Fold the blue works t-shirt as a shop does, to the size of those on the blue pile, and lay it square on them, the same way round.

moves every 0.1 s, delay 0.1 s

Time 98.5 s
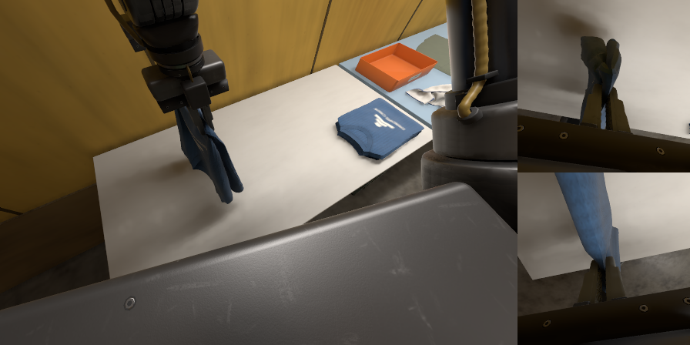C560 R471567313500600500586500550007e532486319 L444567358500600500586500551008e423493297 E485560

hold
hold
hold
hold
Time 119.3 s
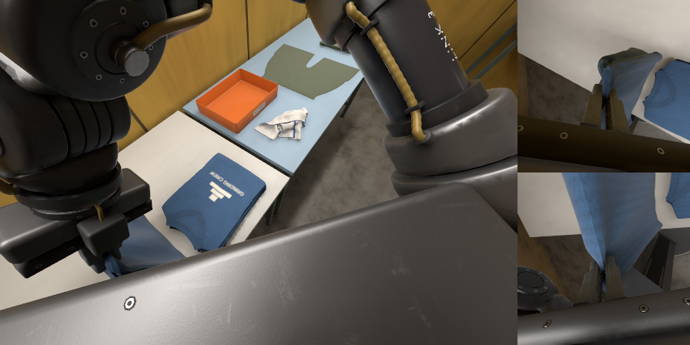C560 R443568252471587459550550571007e511503321 L400568283471587459550550570007e391475265 E485560

hold
hold
hold
hold
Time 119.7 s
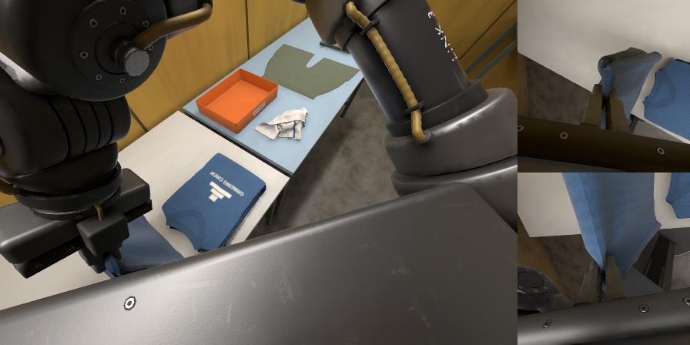C560 R443568252471587459550550571007e511503321 L400568283471587459550550570007e391475265 E485560

hold
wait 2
R500503500 L500503500
R501507501 L501507501
R501511502 L501511502
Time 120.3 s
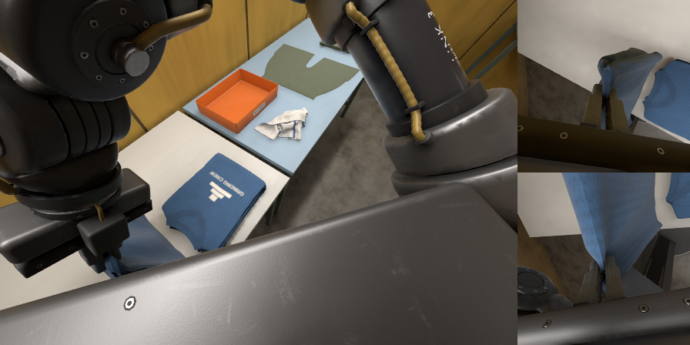C560 R443569252471587460550550571007e511504322 L400569283471587459550550570007e390476266 E485560

R501513503 L502513503
R502516504 L503515504
R503518505500501500500 L503518506500501500500
R505520508 L505520508
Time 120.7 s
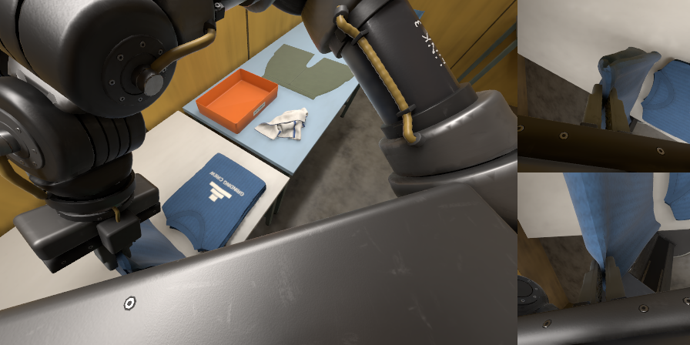C560 R444575253471587459550550571007e510508324 L401574284471587459550550570007e389480271 E485560

R506520511 L507521511
R509520515500500500500 L510521514
R511519517 L512519518
R514518519 L514518520
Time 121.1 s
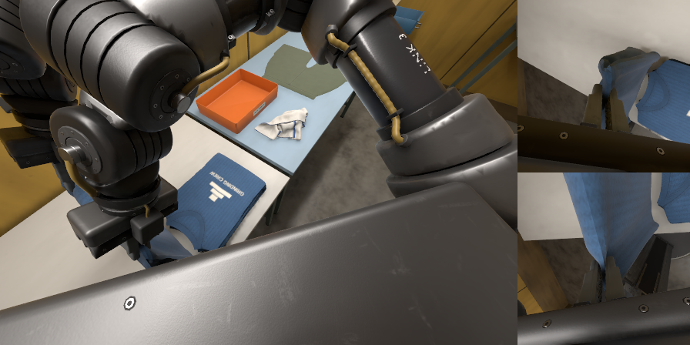C560 R447583258470587460551550570007e514515329 L404583289471586459551550570007e392486280 E485560

R515516520 L515516520501500500500
R516514522501500499500 L516514521e517509518
R516512522 L516512522502500500500
R517511522502500499500 L516510522502500499500
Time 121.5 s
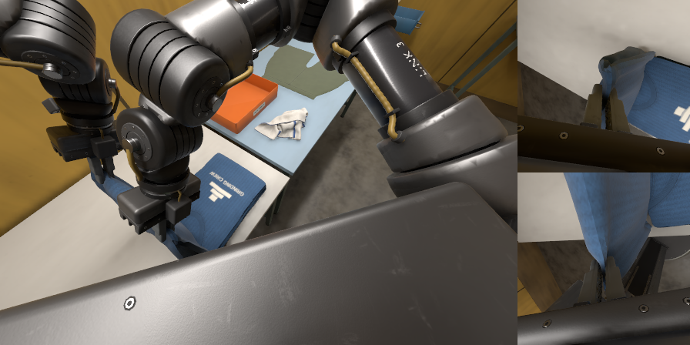C560 R453589266471587460551549570007e521519335 L410590298471587460551550570007e399491288 E485560

R517510522502500499500 L517510522502500498500
R517511522502500498500 L516511522502500498500
R515512522502500498500e517501507 L516512522503500499500
R515514522502500498500 L515513521503500499500
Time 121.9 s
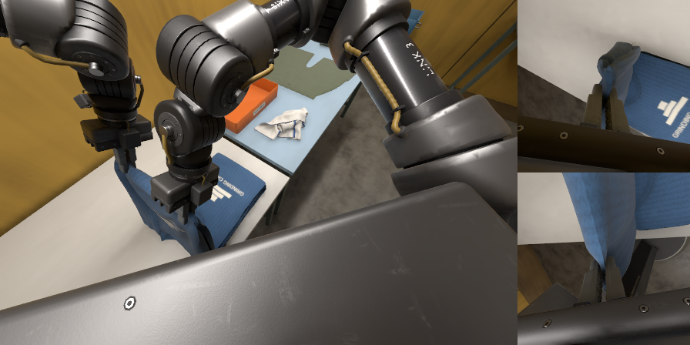C560 R460594275472588462552547571007e529521338 L417594307473588462552547571007e405495294 E485560

R515515520502500499500 L515515520502500499500
R515516519502500499500 L514516519502500499500
R514517519502500499500 L514518519502500499500
R514519519502500499500 L514519519502500498500
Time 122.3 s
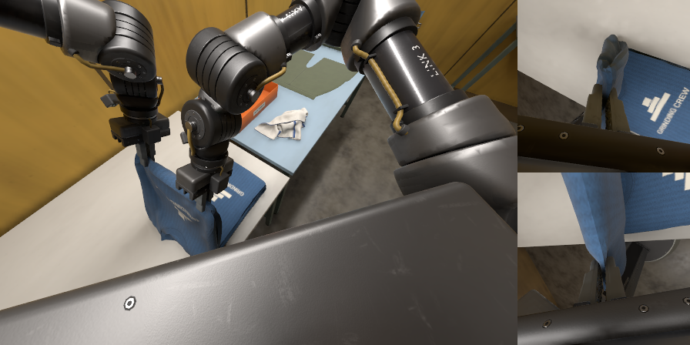C560 R466601284474590464553544572007e536524341 L423601315474590464553544572007e410502300 E485560

R513520518502500499500 L513519518502500498500
R513520518502500498500 L513520518502500499500
R513520518502500498500 L513521518503500499500
R513520517502499499500 L513521517503500499500
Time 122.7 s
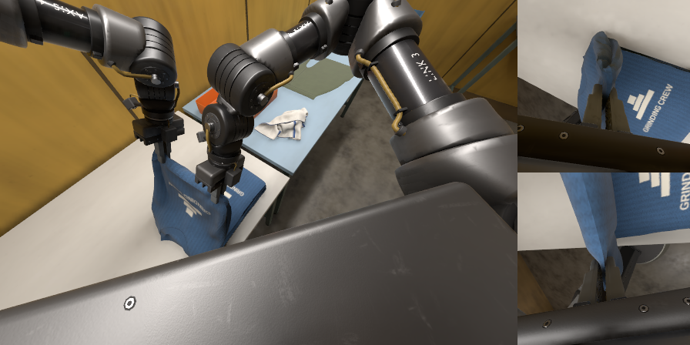C560 R471609291476591467554541573007e541530344 L429609323476591466554542573007e416509305 E485560

R513521517503500499500 L512521517503500498500
R512522517503500498500 L512521517503500498500e507523510
R512521517503500498500 L512521517503500498500e508524510
R512521517503500498500 L512522516503500498500
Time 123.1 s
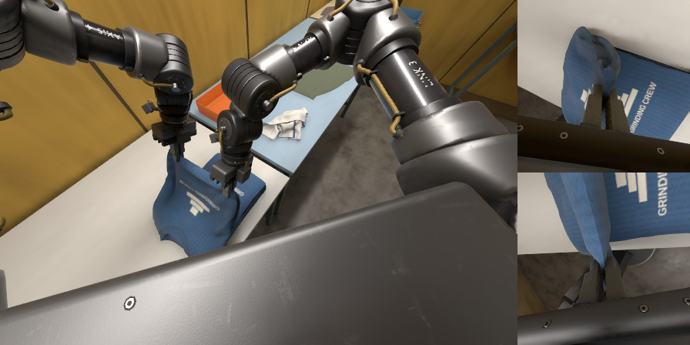C560 R476618299478593469555538575007e545535345 L434618330478593470555538575007e419518309 E485560

R512521516503500498500 L512521516503500498500
R512522516504500497500 L512522516504500498500
R511522516504500497500 L512522516504500497500e504522506
R511523515504500497500 L511522515504500497500e502526506
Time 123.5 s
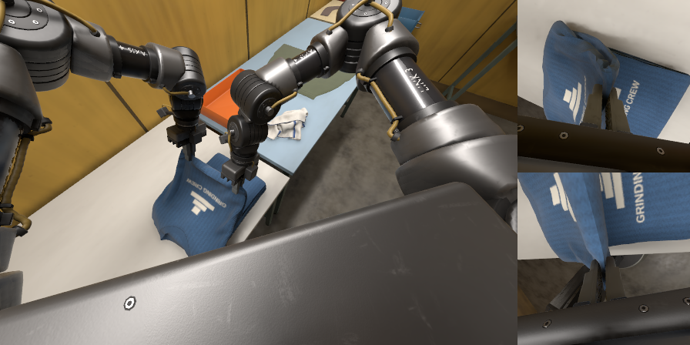C560 R481627305481595474556532576007e547540346 L439627337480594474556533576007e423527312 E485560

R511522515504500498500 L510522515504500497500
R511522515504500498500e502509500 L511523515504500498500
R512522516504500498500e502507500 L512523516504500498500
R512523516504500498500 L512523516504500498500e507526504
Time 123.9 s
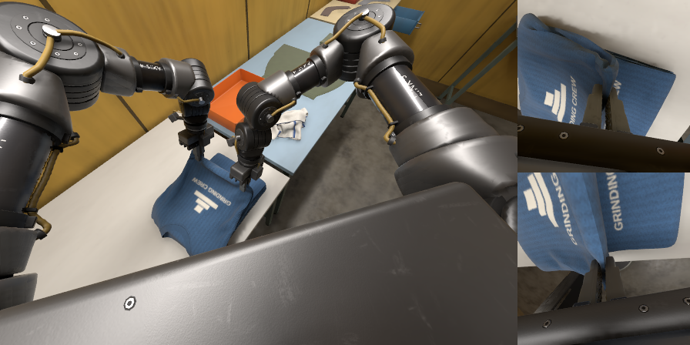C560 R486637312484596478557527578007e549544347 L444637343484596478557527577007e427537314 E485560

R512523515503500498500 L511522516504500498500e508526503
R510522515503500498500 L510522515503500498500e511526503
R510520514502500498500 L510520514503500498500e512524501
R509516513 L510517513e515522500
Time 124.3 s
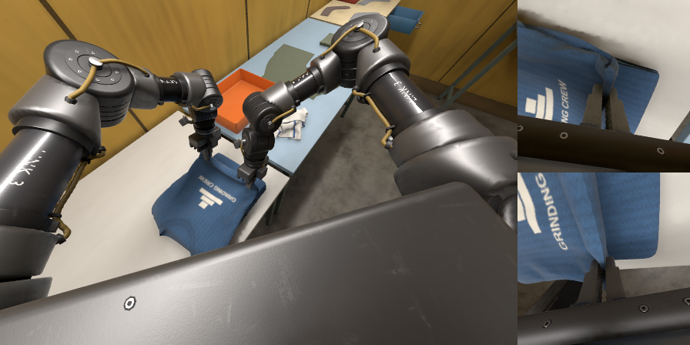C560 R491646318487598482558522579007e551548347 L448646349487597482558523578007e432548315 E485560

R509515512 L509515512
R508512510501500500500 L509512510
R507508509 L507508510
R506507507 L505507508
